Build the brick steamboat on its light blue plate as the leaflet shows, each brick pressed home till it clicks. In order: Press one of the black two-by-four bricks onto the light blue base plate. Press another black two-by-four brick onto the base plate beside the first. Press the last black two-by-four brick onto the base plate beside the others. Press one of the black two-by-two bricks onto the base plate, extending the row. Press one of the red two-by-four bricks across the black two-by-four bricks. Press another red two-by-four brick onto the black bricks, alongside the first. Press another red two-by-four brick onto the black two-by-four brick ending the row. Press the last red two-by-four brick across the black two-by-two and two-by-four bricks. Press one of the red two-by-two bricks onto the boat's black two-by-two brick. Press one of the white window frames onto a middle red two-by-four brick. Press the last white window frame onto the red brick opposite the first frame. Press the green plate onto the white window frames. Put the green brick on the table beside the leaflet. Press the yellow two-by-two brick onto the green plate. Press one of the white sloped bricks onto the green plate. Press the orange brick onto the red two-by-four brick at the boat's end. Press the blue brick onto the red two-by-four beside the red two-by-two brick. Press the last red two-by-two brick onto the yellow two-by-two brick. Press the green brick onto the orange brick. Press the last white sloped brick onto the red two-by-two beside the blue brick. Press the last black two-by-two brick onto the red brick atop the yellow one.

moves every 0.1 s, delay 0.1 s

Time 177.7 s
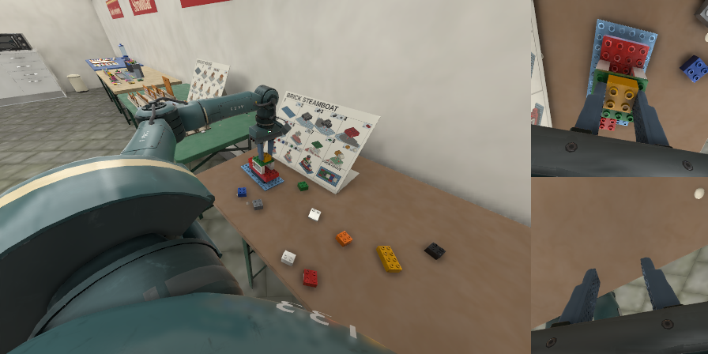C540 R613594211500600500542500409048e597537137 L500593393500600500417500444031e439540349 E547540

L500508500
L500512500
L500513500
hold
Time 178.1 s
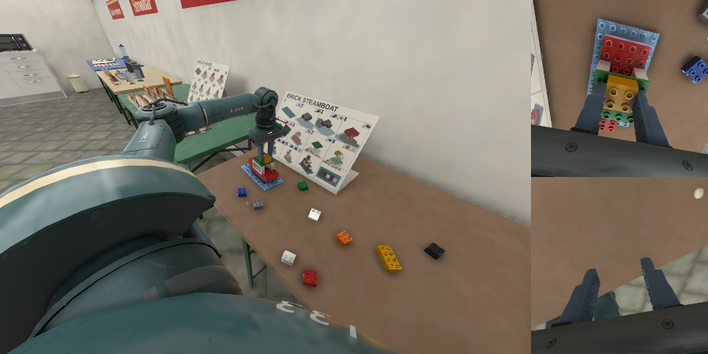C540 R613594211500600500542500409048e597537137 L501595393500600501417501444031e439541349 E547540

hold
L500510500
hold
L500505500
L500500499499500500510
L500499499
hold
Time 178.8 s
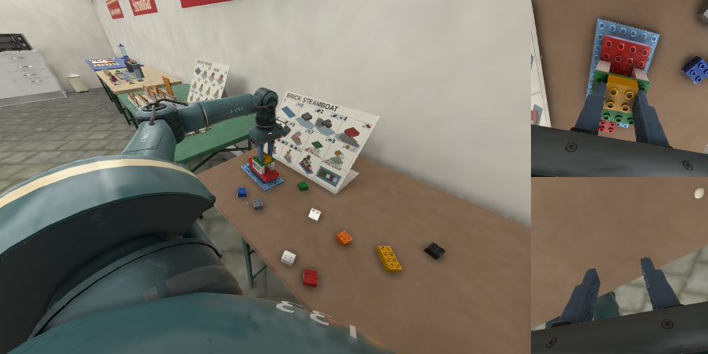C540 R613594211500600500542500409048e597537137 L500594393500600501417500444033e439540348 E547540

hold
hold
hold
L502487497
L505477491500502500512
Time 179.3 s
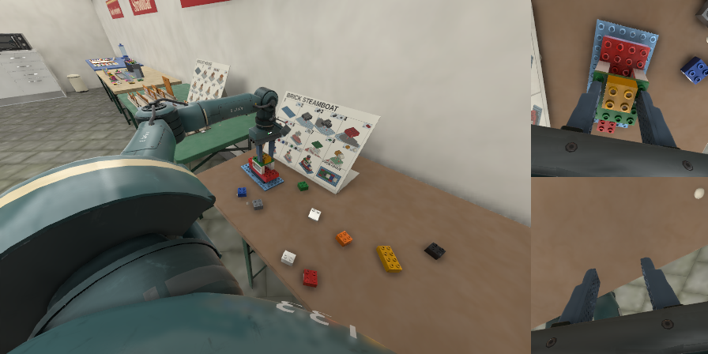C540 R613594211500600500542500409048e597537137 L500594393500600500417500444041e439540348 E547540

L514484476501511500500
L521500461500522501500
L522511456500532501500
L518514457499537500500e499501500
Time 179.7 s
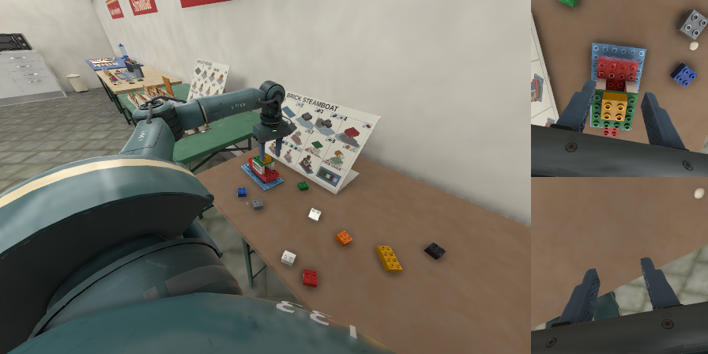C540 R613594211500600500542500409048e597537137 L506589383500600501409500458053e438539348 E547540

L515515456499539500500e497501499
L513514456499539500500e500502500
L511514453499537500500
L509514449499533500500
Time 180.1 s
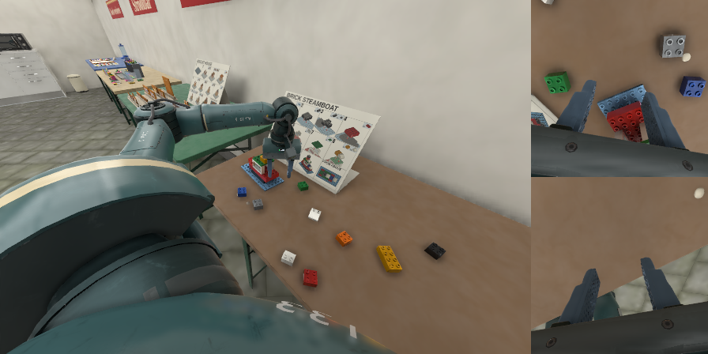C540 R613594211500600500542500409048e597537137 L512595364500600501401499514053e438540348 E547540

L507514443500521500500
L505514438500508500500
L503514438
L501514437499500499500
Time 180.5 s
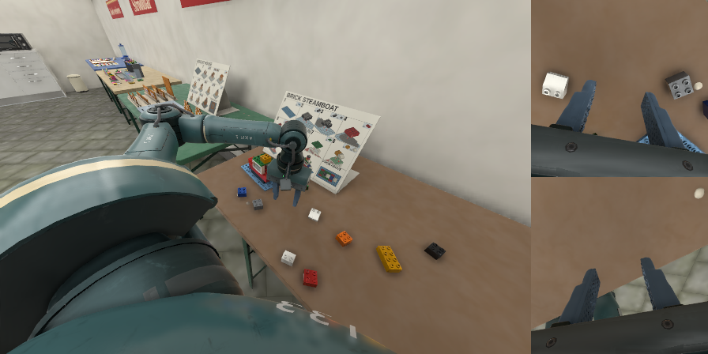C540 R613594211500600500542500409048e597537137 L515601339500600501411499545053e440543349 E547540

L500513438e521507505
L499513441
L500515458
L500517475
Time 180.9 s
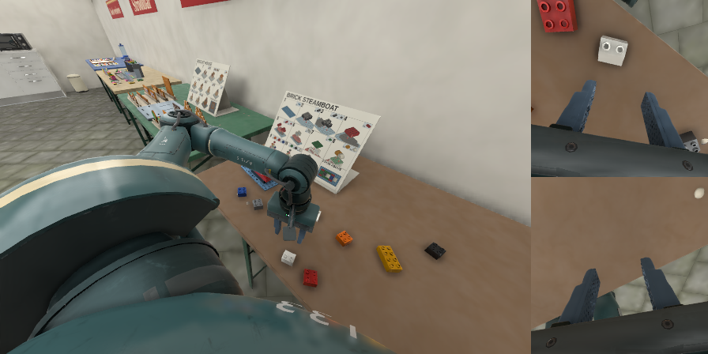C540 R613594211500600500542500409048e597537137 L515606313500600500411500545053e449546351 E547540

R500500500 L500511490
hold
L500500500
hold
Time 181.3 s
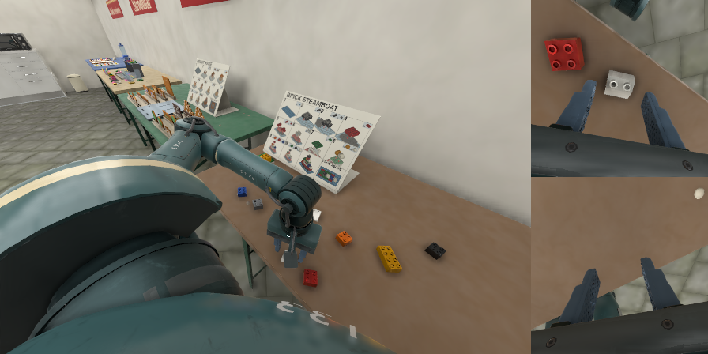C540 R613594211500600500542500409048e597537137 L515611306500600500411500545053e454550351 E547540

L500501500
L500507500500501500500
L500512500
L500514500500501500500
L500512500
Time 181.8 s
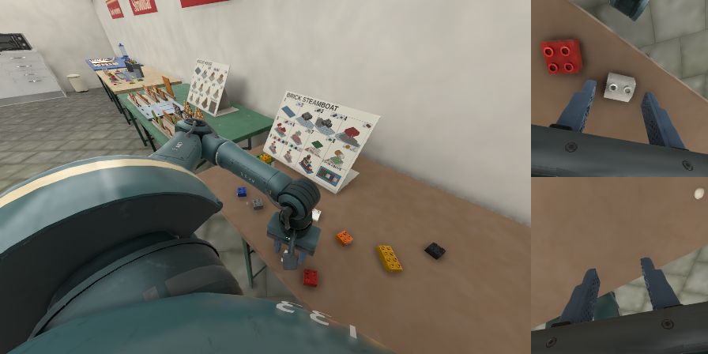C540 R613594211500600500542500409048e597537137 L515614306500600500411500546053e454551351 E547540

L499507500
hold
L500500500
L500500500500500500468
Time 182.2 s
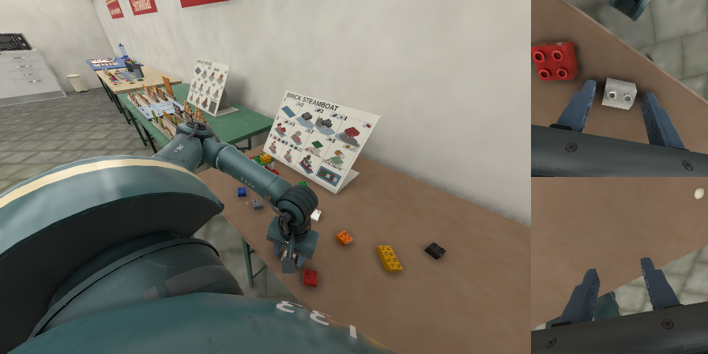C540 R613594210500600500542500409048e597537137 L515617306500600500411500546053e454552350 E547540

hold
L500500500
hold
hold
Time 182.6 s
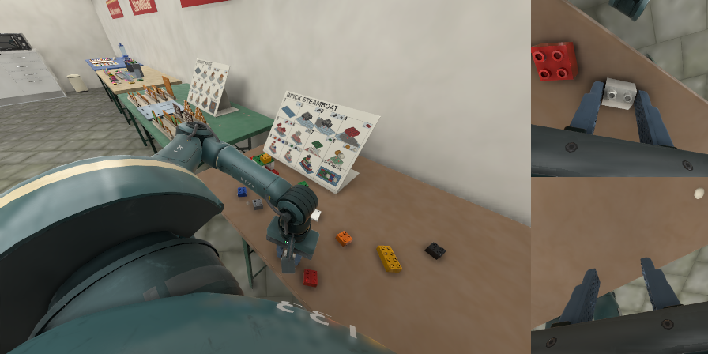C540 R613594210500600500542500409048e597537137 L515617306500600500411500546033e454552350 E547540

hold
hold
hold
L499490506
L497479515500499500500
